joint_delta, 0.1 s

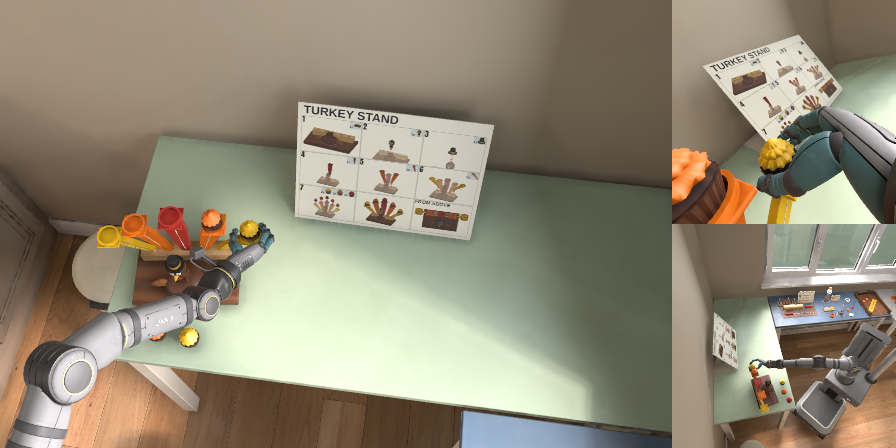R joints 38 71 -28 71 1 -27 101, 458 -562 142, 85 -30 -43, -33 -94 0, 44, tips 12 11 105, 18 68 105, 3 68 106. Torso joints 586. Base. Camera -199 -453 1474, 39 -19 -90, -48 -88 -2

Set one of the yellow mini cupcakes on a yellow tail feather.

R500500500500500500500509t500495500i500504500m500503500 B500500500
